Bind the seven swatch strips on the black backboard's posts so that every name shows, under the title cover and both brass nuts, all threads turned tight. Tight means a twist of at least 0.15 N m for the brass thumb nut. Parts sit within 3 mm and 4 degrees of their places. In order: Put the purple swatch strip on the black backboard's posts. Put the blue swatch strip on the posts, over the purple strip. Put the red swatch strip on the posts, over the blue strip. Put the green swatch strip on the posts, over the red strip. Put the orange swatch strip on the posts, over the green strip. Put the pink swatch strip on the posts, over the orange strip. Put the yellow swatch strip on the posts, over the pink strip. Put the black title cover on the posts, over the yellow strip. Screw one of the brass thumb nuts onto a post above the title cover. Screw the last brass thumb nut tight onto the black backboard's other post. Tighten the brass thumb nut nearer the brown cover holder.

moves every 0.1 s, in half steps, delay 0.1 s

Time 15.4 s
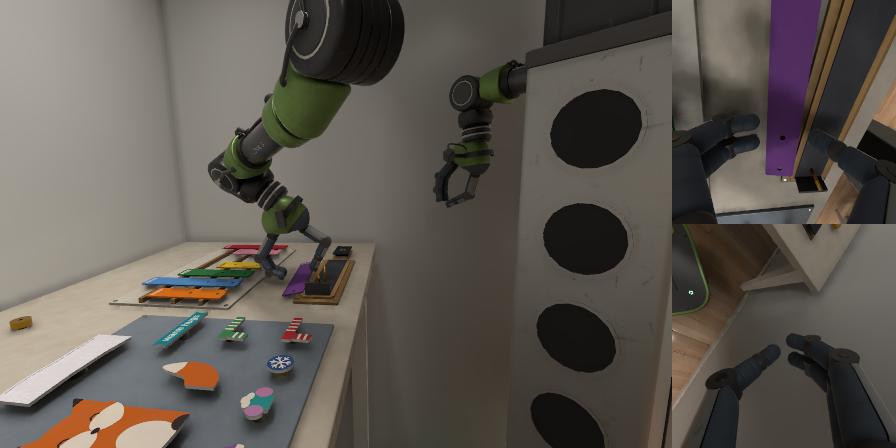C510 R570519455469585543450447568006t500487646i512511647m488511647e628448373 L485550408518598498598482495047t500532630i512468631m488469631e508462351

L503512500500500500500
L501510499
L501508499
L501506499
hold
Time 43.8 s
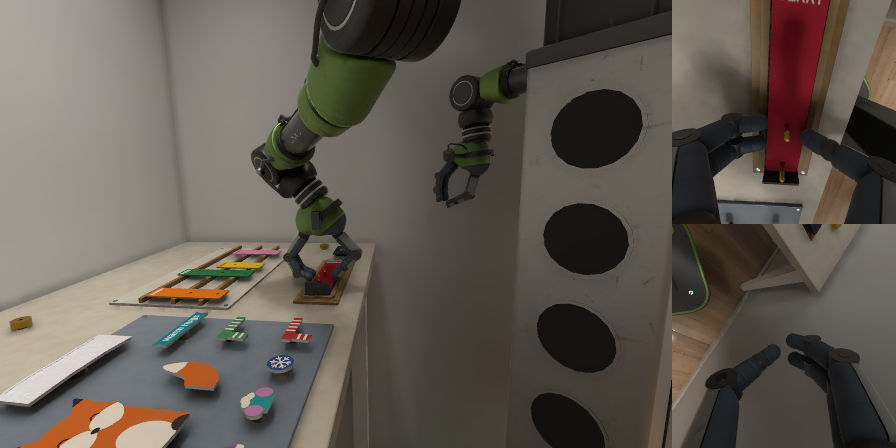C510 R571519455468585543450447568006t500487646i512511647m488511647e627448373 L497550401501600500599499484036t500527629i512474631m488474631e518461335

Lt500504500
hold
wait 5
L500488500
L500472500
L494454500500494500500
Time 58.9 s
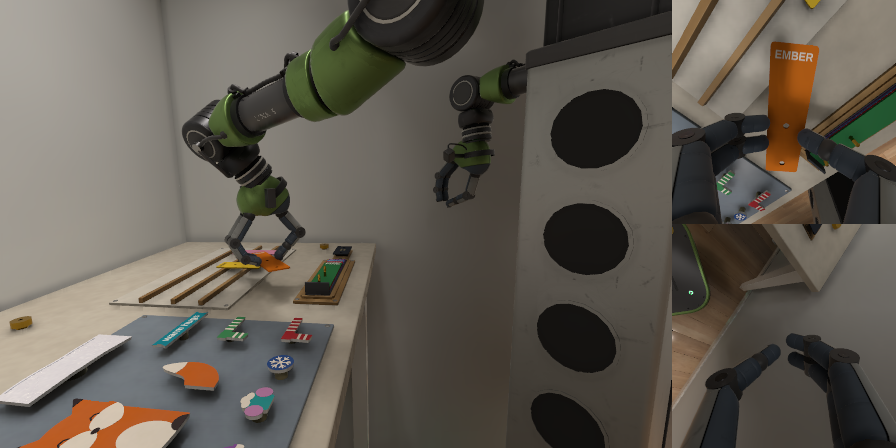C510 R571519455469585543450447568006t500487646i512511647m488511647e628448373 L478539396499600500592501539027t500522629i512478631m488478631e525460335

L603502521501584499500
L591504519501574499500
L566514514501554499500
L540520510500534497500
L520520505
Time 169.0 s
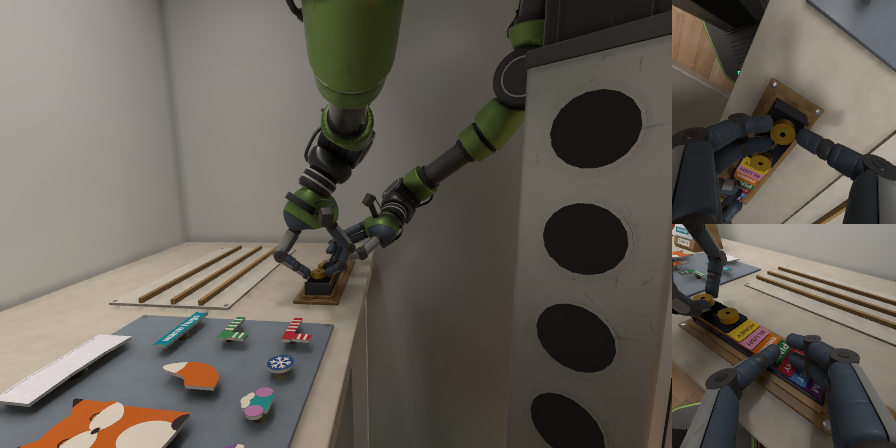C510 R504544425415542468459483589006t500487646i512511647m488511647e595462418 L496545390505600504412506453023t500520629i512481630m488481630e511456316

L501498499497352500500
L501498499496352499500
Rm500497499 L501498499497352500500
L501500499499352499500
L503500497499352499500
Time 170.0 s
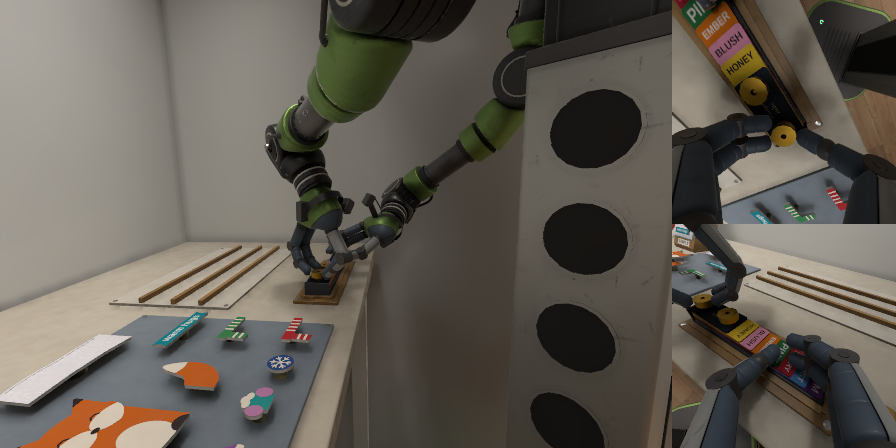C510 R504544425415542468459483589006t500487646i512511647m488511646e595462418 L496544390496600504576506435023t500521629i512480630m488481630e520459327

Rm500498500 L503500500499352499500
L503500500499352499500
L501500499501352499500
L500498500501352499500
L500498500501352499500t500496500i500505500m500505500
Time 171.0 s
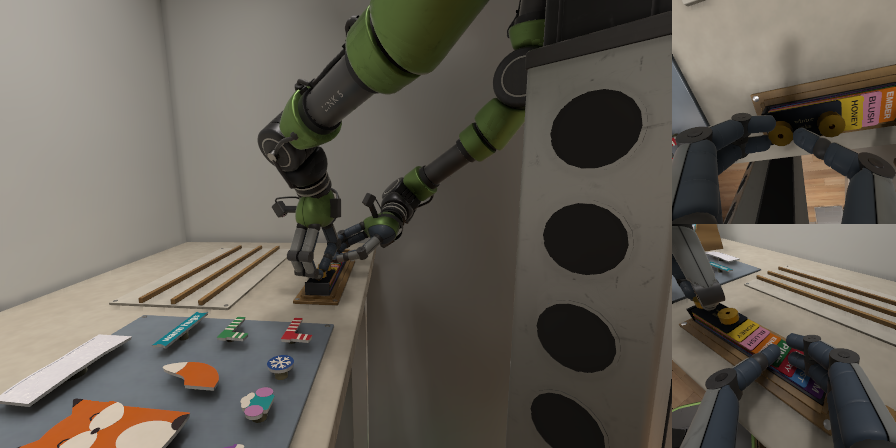C510 R504544425415542468459483589007t500487646i512511647m488511647e595462418 L496544391499600495543505590019t500518629i512483631m488480631e535452315

L501500499499526501500t500494497i500505498m500507498
L501500499499574501500
L501500499499614501500i500505498
L501500499501636501500
L501500499501646499500m500506497
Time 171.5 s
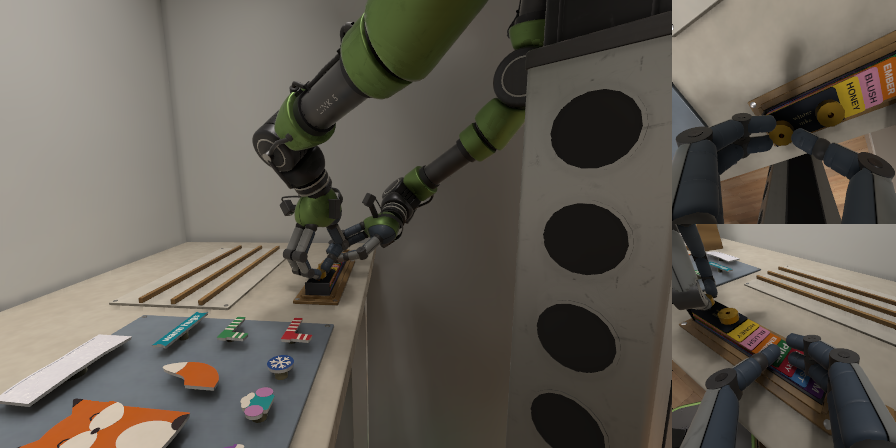C510 R504544425415542468459483589007t500487646i512511647m488511647e595462418 L496544390495600496578506562016t500516628i512484630m488482631e533454319

L501500499501648499500
L500500497500650497500
L500500497499650499500
L500500497499650499500
L498500496497648500500
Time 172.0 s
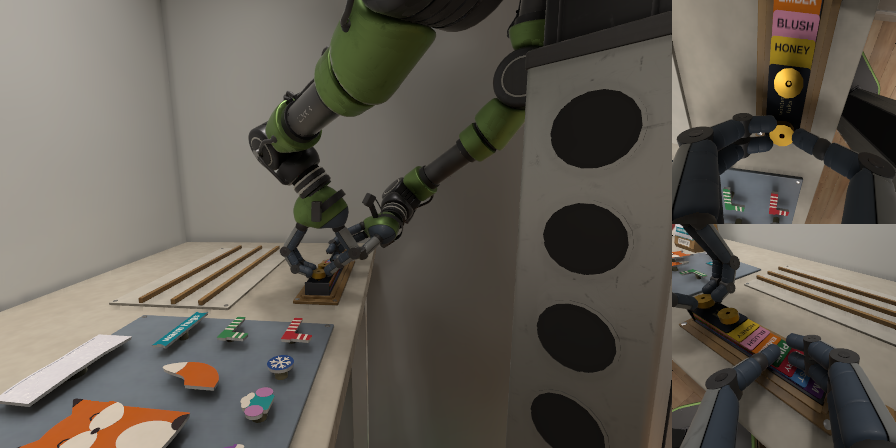C510 R504544425415542468459483589007t500487646i512511647m488511647e595462418 L496544390495600503594506466016t500516628i512484630m488482631e524458325

Rm500497499 L497500497497648500500
L497500497497648500500
L497500500499650499500
L497500500499650499500
L497500500499650501500
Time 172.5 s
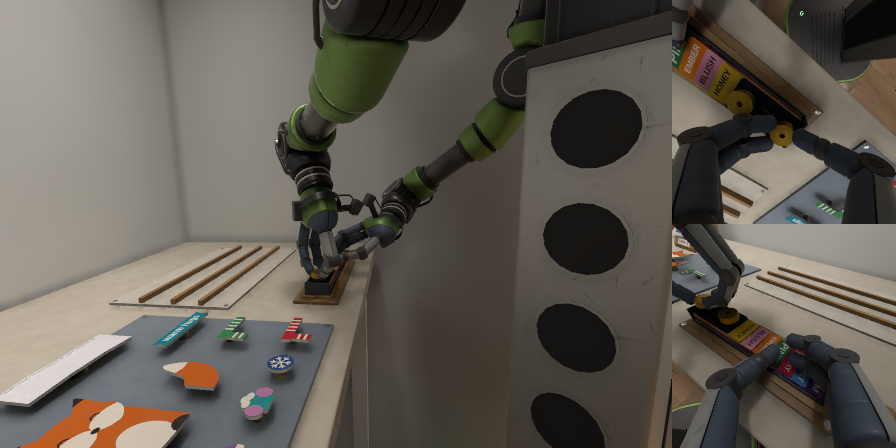C510 R504544425415542468459483589007t500487646i512511647m488511647e595462418 L496544390499600506531506405016t500517628i512485630m488483630e518459326

L496500502499650501500
L496500502500650503500
L496500502500650503500
L496500504500650503500
L496500504500650503500
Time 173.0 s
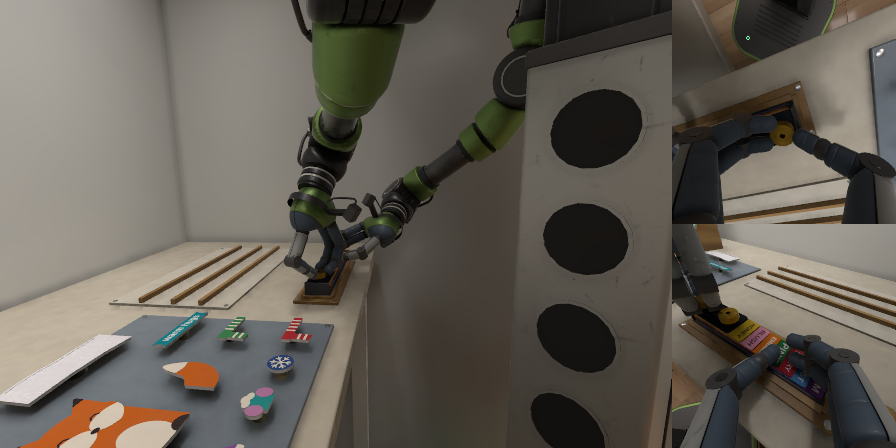C510 R504545425415542468459483589007t500487646i512511647m488512647e595462418 L496545390505600504428506431016t500517628i512485630m488483630e512457319

L497500506501650501500
L499500504501650501500
L500500506501650501500
L500500506501648501500
L500500506501638501500
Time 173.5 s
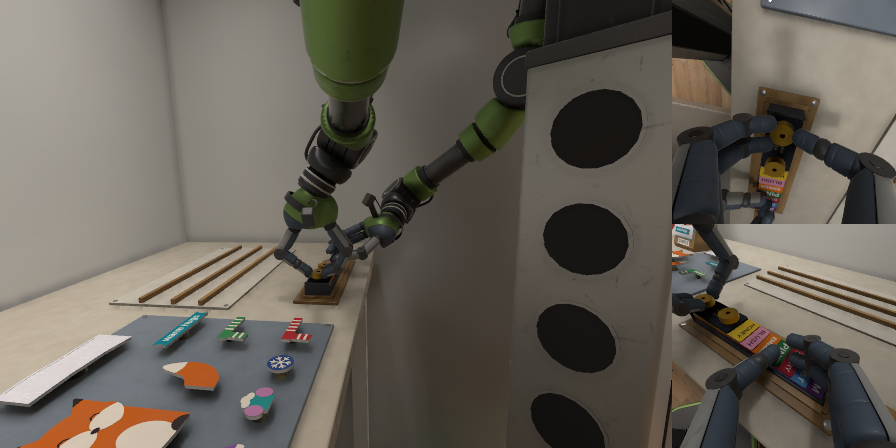C510 R504545425415542468459483589007t500487646i512511647m488512646e595462418 L496545390506600498402507516016t500517628i512485630m488483630e510454310

L502500504501622501500
L504500504504606501500
L502500504504584501500
L500500506504554501500
hold
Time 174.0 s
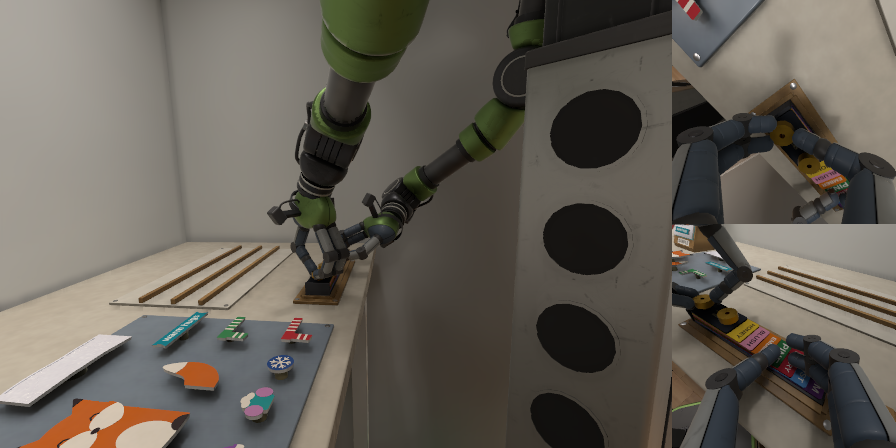C510 R504545425415542468459483589007t500487646i512511647m488511646e595462418 L496545390504600494441507580016t500517628i512484630m488483630e517450303

hold
hold
L501500501
hold
L500500500500500500500
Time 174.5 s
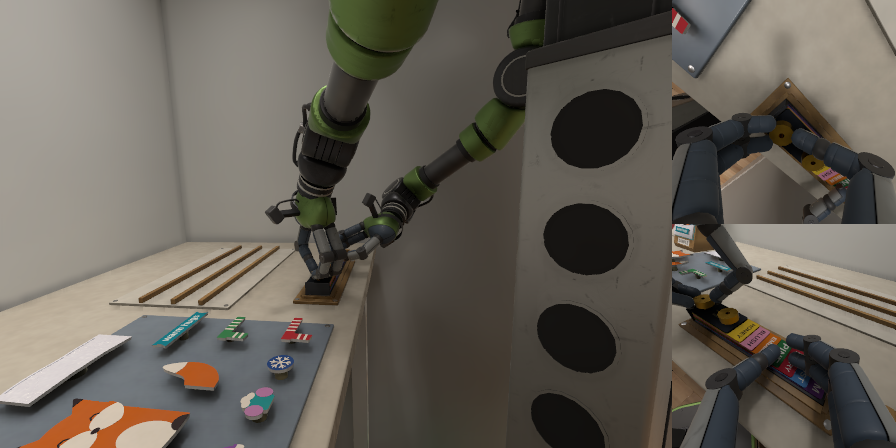C510 R504545425415542468459483589007t500487646i512511647m488512646e595462418 L496545390503600495447505585016t500516628i512484631m488482631e520449303

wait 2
Rm500496500
Lt500497499i500503498m500504498
L501500501t500499500i500501500m500501500
Lt500501500i500499500m500499500
Lt500503500i500497500m500497500
L501500501
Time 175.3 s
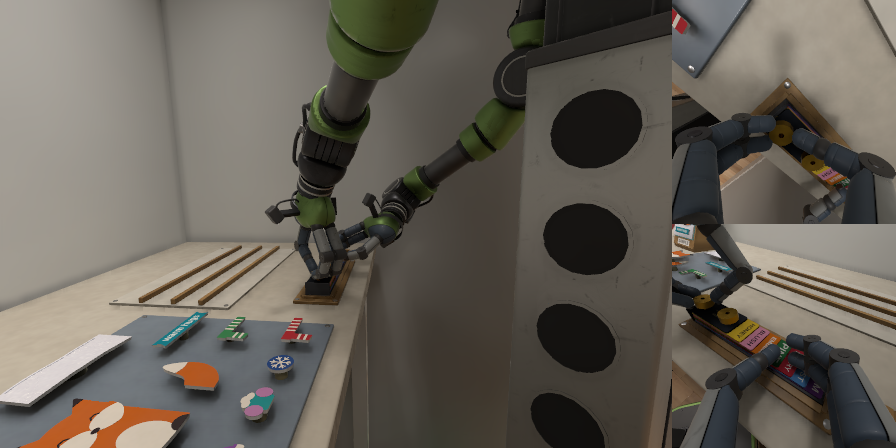C510 R504544425415542468459483590006t500487646i512511647m488511647e595462418 L496544390503600495447505585019t500518628i512483631m488481631e520449303

hold
Rm500497499 L500500500500490500500m500501500
L501500499499466499500m500501500
L501500499499440499500
L500500500500418500500i500499500
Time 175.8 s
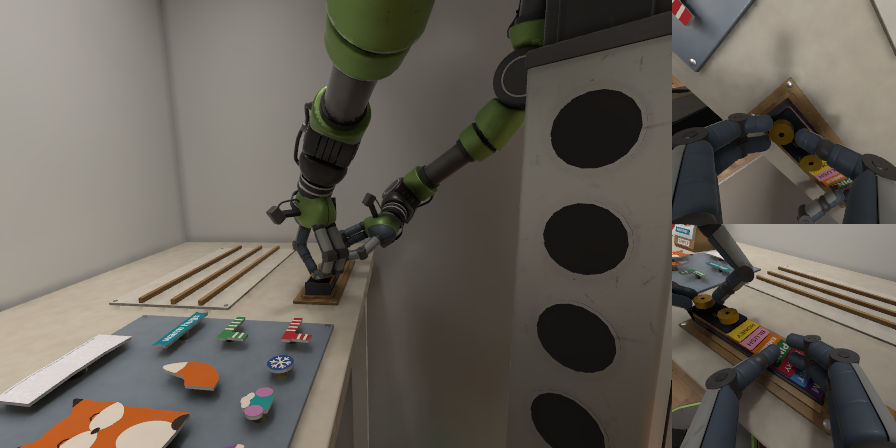C510 R504544425415542468459483590007t500487646i512511647m488511647e595462418 L496545390504600495439506579022t500519628i512481631m488480631e518449303

L497500500501394501500
L497500500500374503500
L497498500500360503500
L499498501500354503500
L499498499500352503500
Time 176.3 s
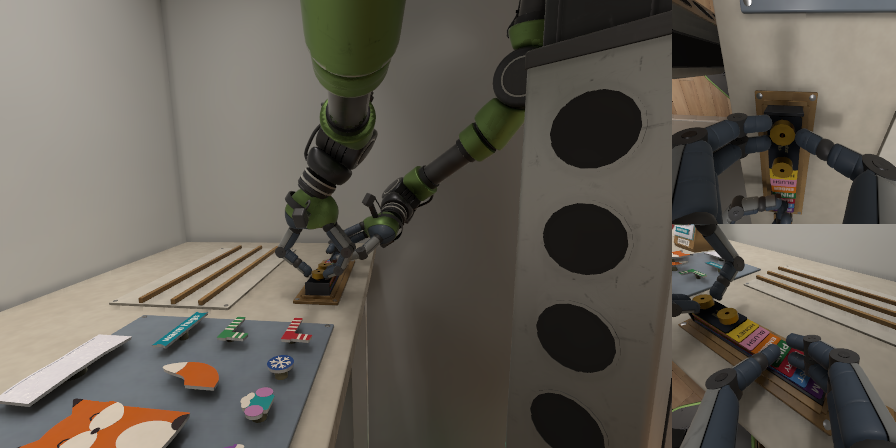C510 R504544425415542468459483589006t500487646i512511647m488511647e595462418 L496545390507600499401507514023t500520628i512480631m488480631e510453308

L500498500499352501500t500501501
L501498499497352500500
Rm500498499 L501500499497352500500
L501500499497352500500
L503500497497352500500
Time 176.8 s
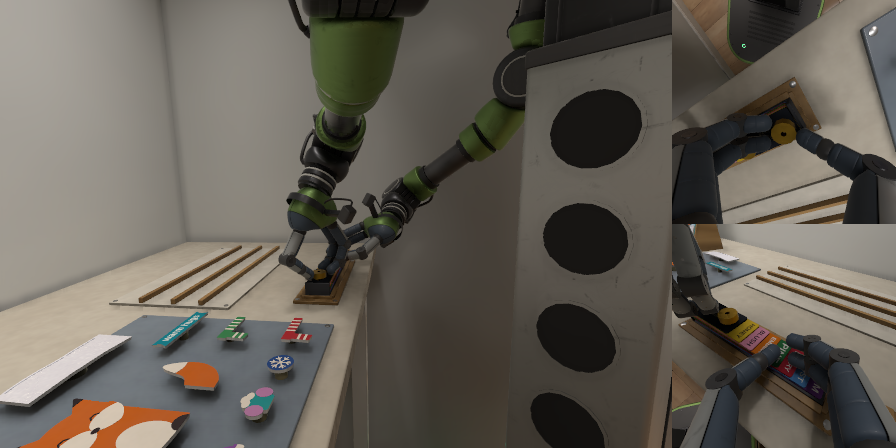C510 R504545425415542468459483589007t500487646i512511647m488511646e595462418 L496545390504600505437506423023t500520629i512480631m488480631e512457319

L501498499497352500500
L501498499496354499500
L501498499499354499500
Rm500497500 L501498499499354499500
L503498500499352499500
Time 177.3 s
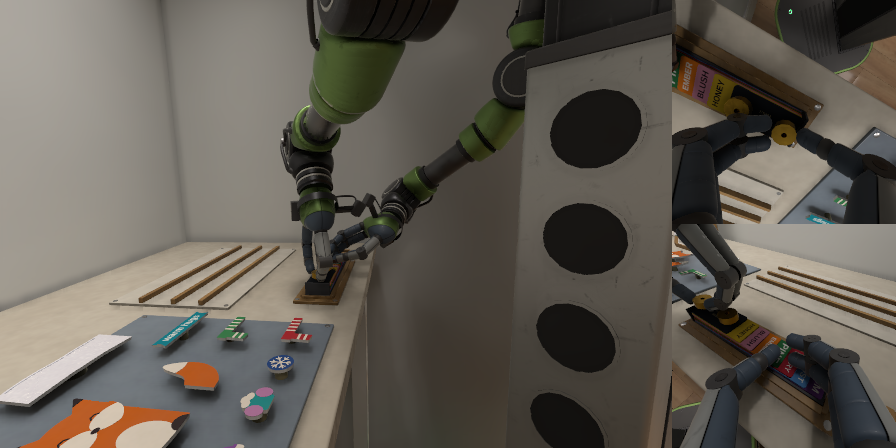C510 R504545425415542468459484589007t500487646i512511647m488511646e595462418 L496545390498600506533506406024t500521629i512480631m488480631e517459326

L503500500499352499500
L503500500499352499500
L503500500499352499500
Rm500498500 L501498501499352499500
L500498500500352500500
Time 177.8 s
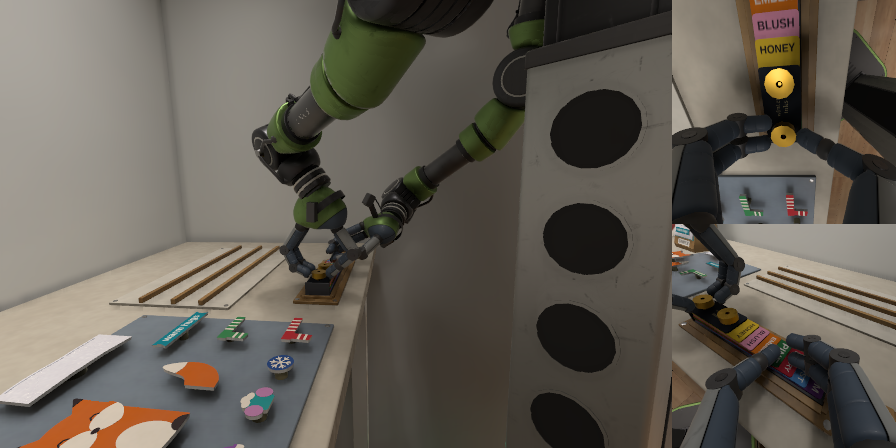C510 R504544425415542468459483589007t500487646i512511647m488511646e595462418 L496545390495600500599505488024t500521629i512480631m488480631e526458325

L500498500500352500500
L501500499501352499500t500496500i500504500m500504500
L500498500501352499500t500495500i500505500m500505500
L500498500501360499500t500495500i500505500m500505500
L501498501503398500500t500501500i500505500m500499500
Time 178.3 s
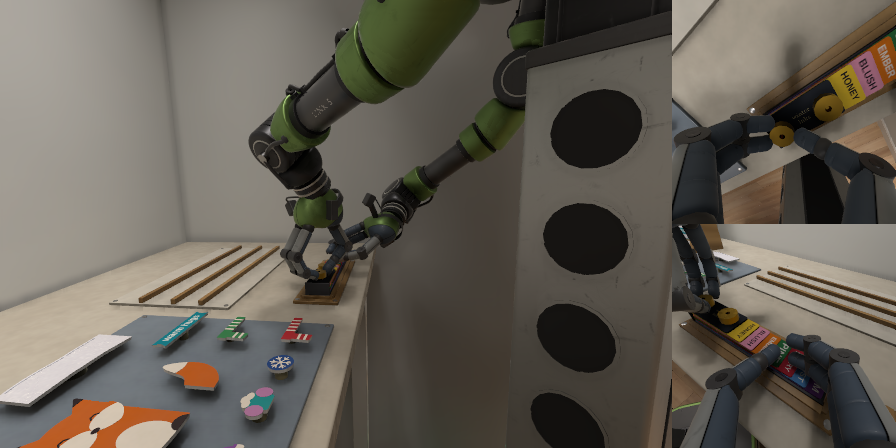C510 R504544425415542468459483589007t500487646i512511647m488511647e595462418 L496545390497600495569506572018t500518630i512483631m488482631e533454319

L501500501503440500500t500499499i500501499m500502499
Lt500496497i500503498m500504497
L500500500500500500500t500493496i500504497m500507497
L501500499499544501500t500493497i500506497m500507497
L501500499499590501500
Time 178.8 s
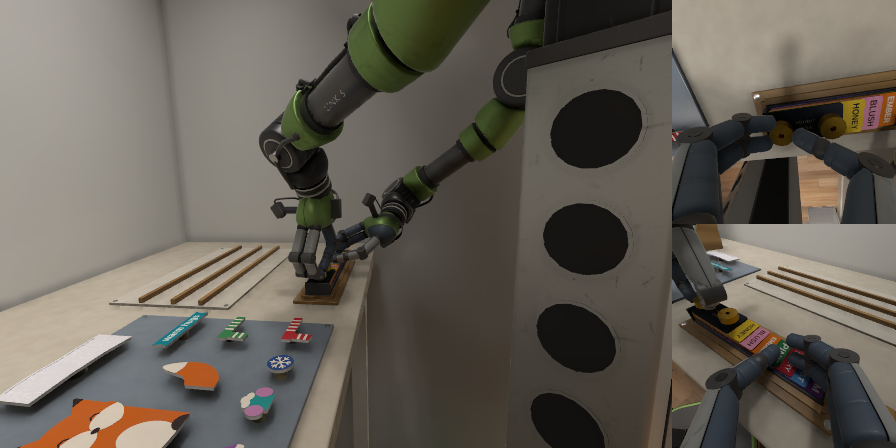C510 R504544425415542468459483589007t500487646i512511647m488511647e595462418 L496545390498600495545505589016t500517628i512484631m488483631e535452314

L501500499501624501500t500496499i500504498m500505498
L501500499501640499500
L501500499501646499500t500495498i500505498
L501500499500648497500t500494497m500506498
L500500497499650499500i500505497m500506497
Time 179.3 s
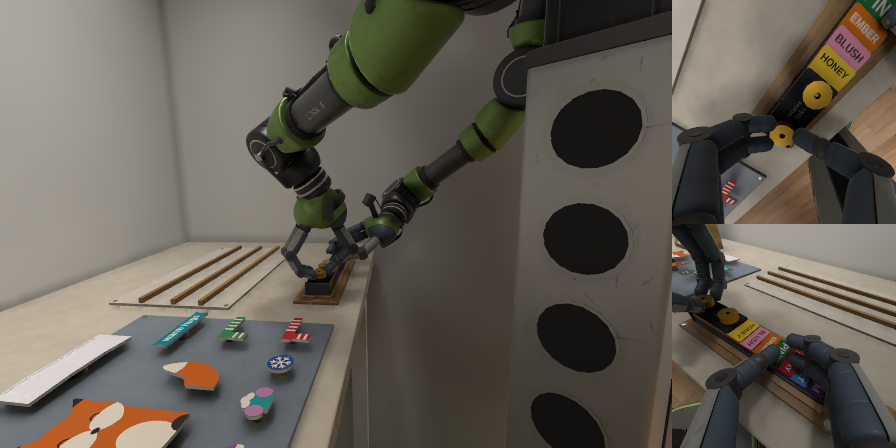C510 R504544425415542468459483589007t500487646i512511647m488511647e595462418 L496545390494600499596506529016t500517629i512484631m488483631e531455321

L500498497499650499500
L500500497499650499500
L499498499499648499500
Rm500497499 L499498499499648499500
L499498499497648500500
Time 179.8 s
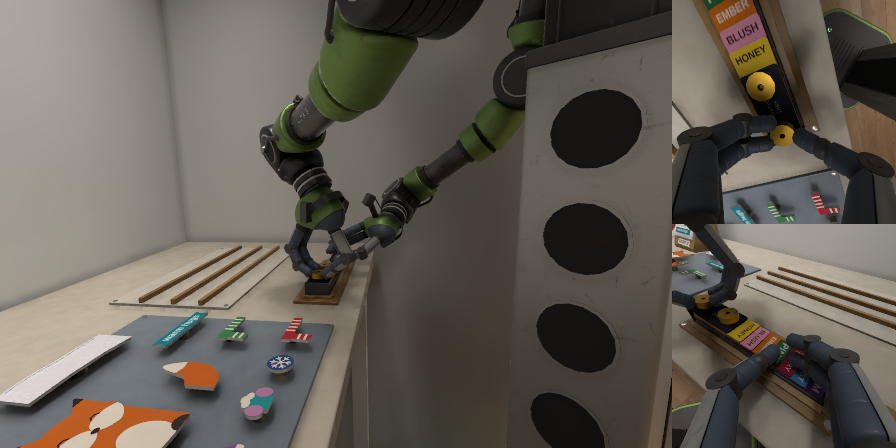C510 R504544425415542468459483589007t500487646i512511647m488511647e595462418 L496545390496600505574506433016t500517629i512484630m488483631e522459326

L499498499497650500500
L497498500499650501500
L497500500499650501500
L497498500499648501500
L496498502499648501500
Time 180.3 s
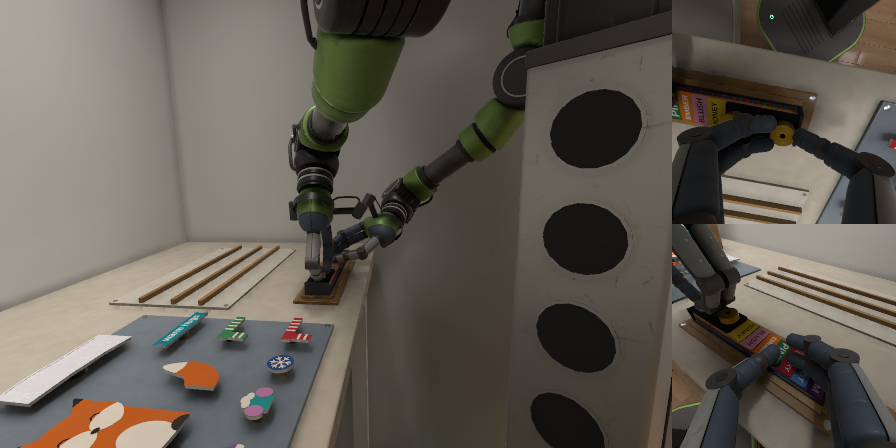C510 R504545425415542468459483589007t500487646i512511647m488511647e595462418 L496545390502600506482506402016t500517629i512485630m488483631e515459325

L497498503499648501500
L497498503501650501500
L499498504501650501500
L499498504501650501500
L499498504501648501500
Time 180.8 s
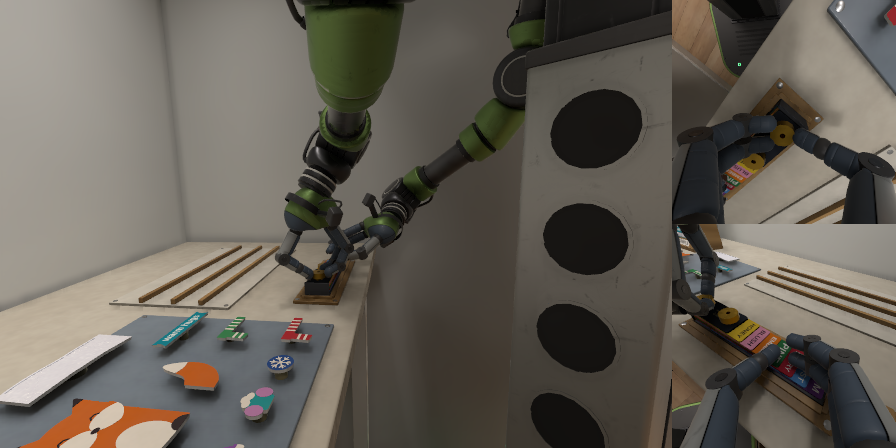C510 R504545425415542468459483589007t500487646i512511647m488512647e595462418 L496545390506600501404506474016t500517629i512484630m488484631e510455314

L500498506501648501500
L502498504501646501500
L502498504501632501500
L502500504501614501500
L502498504504600501500
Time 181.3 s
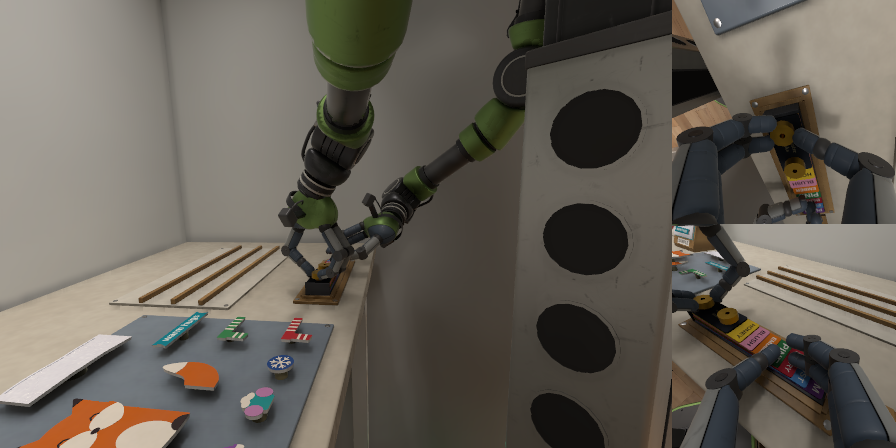C510 R504545425415542468459483589007t500487646i512511647m488511646e595462418 L496545390506600495418507557016t500517629i512484630m488483631e512451305

L500498503504572501500
Rm500497500 L500498503504542501500
hold
hold
hold
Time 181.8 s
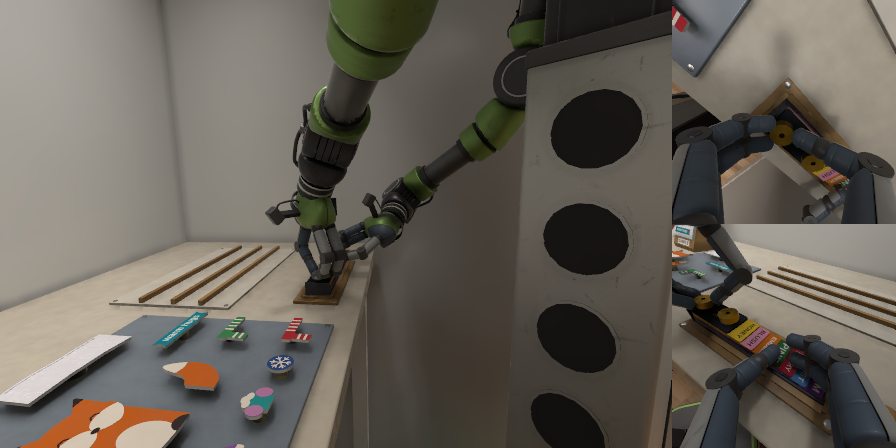C510 R504544425415542468459483589007t500487646i512511647m488512647e595462418 L496545390503600496447505584016t500517629i512484631m488483631e519449303

hold
Lt500495498m500505498
Lt500498499i500502499m500502499
Lt500501500i500499500m500499500
Lt500502500i500498500m500498500
Rm500496500 L501500501t500503500i500497500m500497500
Rm500496499
L500500500500498500500m500499500
